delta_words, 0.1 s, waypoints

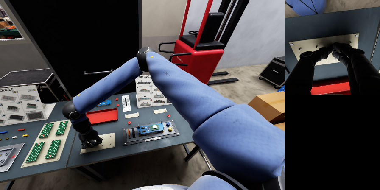R -335 742 298, -6 100 0, -100 -6 -1, 0, tips 0 -11 176, 15 11 178, -15 10 177. Base. Head -12 43. Camera 776, 0 68 73, 100 0 0

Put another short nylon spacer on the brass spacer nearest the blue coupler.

R right 5 up 28 away 1 cw 1 open 1t500503499i500497499m500497499 B500500500 E499500
